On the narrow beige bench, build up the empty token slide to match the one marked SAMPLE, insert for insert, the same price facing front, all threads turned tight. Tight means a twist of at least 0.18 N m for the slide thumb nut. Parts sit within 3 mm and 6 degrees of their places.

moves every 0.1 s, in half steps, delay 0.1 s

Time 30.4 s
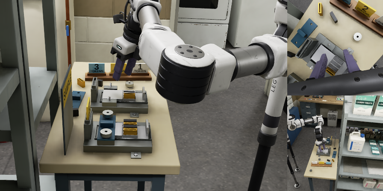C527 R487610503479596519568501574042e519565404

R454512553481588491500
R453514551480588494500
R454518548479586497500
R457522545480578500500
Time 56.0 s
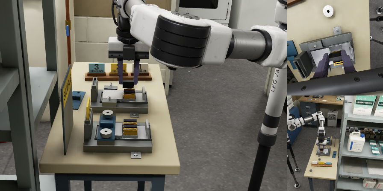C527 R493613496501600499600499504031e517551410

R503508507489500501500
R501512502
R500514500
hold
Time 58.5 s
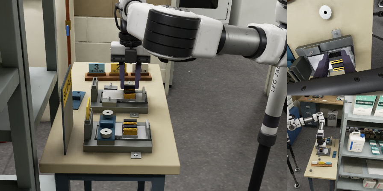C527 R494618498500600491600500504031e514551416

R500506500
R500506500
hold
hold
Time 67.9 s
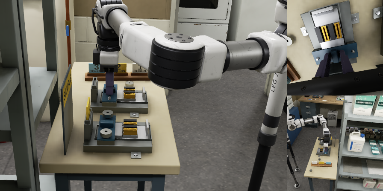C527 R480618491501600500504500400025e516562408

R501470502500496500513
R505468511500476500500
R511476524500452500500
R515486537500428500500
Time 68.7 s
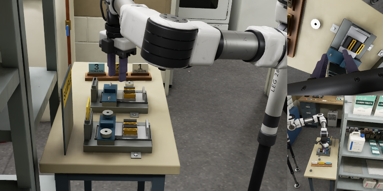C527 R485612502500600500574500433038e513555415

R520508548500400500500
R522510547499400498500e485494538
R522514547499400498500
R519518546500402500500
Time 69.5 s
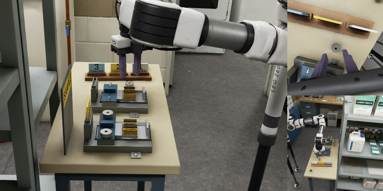C527 R493618521500600500582500558038e507551432

R502520504
R500510500
hold
hold
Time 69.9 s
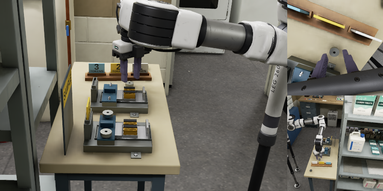C527 R494622522500600500577500564038e506552434

R498506501500504500500
R496512500500508500500
R497516499500508500500
R500520500
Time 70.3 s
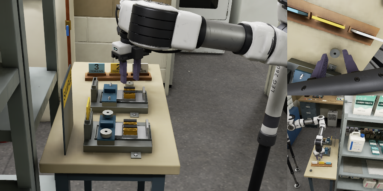C527 R493623522500600500579500561038e506553434

R500518500500502500500
R498514501
hold
hold
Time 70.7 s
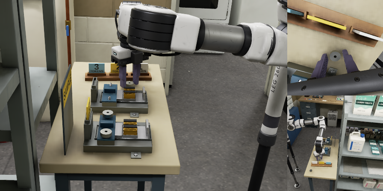C527 R493627522500600500580500560038e506554434

R500500500500500500476
hold
hold
hold
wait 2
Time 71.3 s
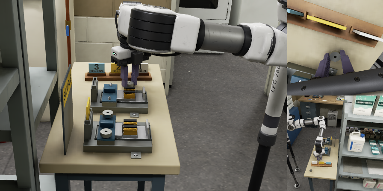C527 R493627522500600500580500560026e506555434

hold
hold
R500490500
R499480498500496500500
R494470492500480500500
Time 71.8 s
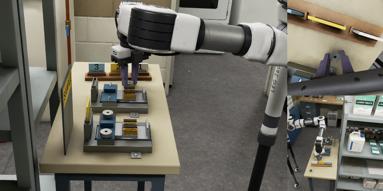C527 R493626522500600500580500560025e506554434

R490464483500460500500
R483464473500434500500
R478468466500416500500
R475472465499408498500
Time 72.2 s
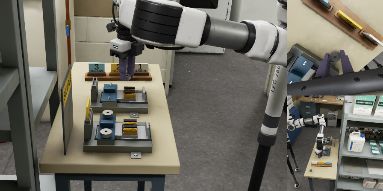C527 R490618518500600500552500585025e508549431

R475476465499408498500
R474478464500408500500
R476480463500408500500
R476484463499408498500
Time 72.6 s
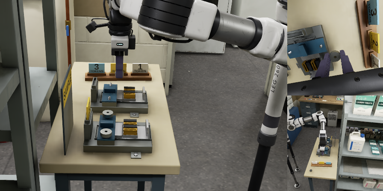C527 R485613510500600501485499599025e511543425

R476488467499412498500
R480494472498428501500
R485502478498446501500e507494490
R492514488500472500500
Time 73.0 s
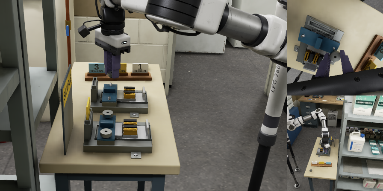C527 R480611503500600500433500574025e515538421

R496522497500492500500
R501516502
R503504501500500500500
hold
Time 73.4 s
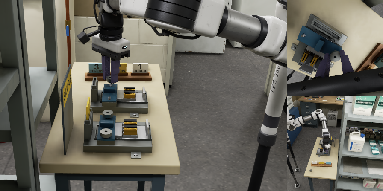C527 R480614502500600500427500568025e514539421

R500500500
hold
R500502500
R500504500
R500508500
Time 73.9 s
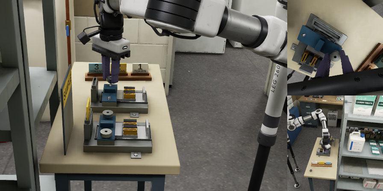C527 R480615502500600500427500568025e514540421

R501510502
R501508502
R500506500
R500504500
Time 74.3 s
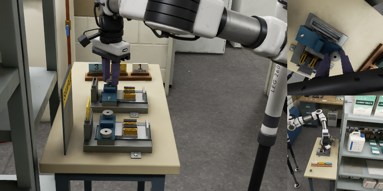C527 R480616502500600500427500568025e514540421

hold
hold
R500504500500548500500
R500504500500596500500
R500504500500614500500
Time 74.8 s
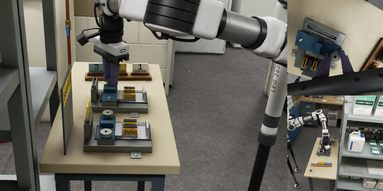C527 R480616502500600500445500584025e514541421

R500504500501616502500
R500504500501616502500
R500504500500616500500
R500504500500616500500
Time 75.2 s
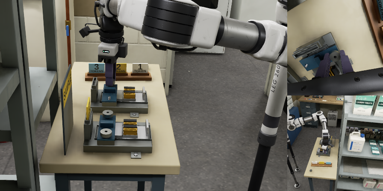C527 R480616502499600500527500596025e513546419

R500504500500616500500
R500504500500616500500
R500504500500616500500
R500504500500616500500
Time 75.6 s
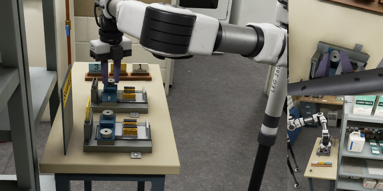C527 R480616502500600500591500542025e512550419

R500504500500616500500
R500504500500618500500
R500504500500618500500
R500504500500616500500
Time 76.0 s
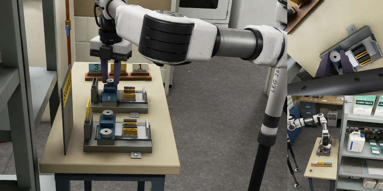C527 R480616502500600500591500458025e512554418

R500504500500616500500
R500504500500616500500
R500504500502616499500
R500504500503616501500
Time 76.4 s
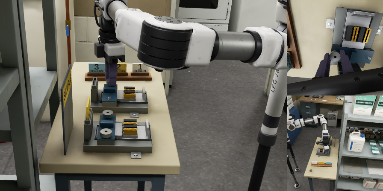C527 R480617502500600499528499404025e511557418

R500504500501616502500
R500504500500616500500e499518498
R500504500500610500510
R500504500500570500508
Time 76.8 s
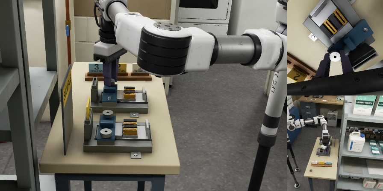C527 R480617502500600500446500416025e511560418

R500504500500518500500
R500504500500458500500
R500502500500410500500
R500500500500388500500
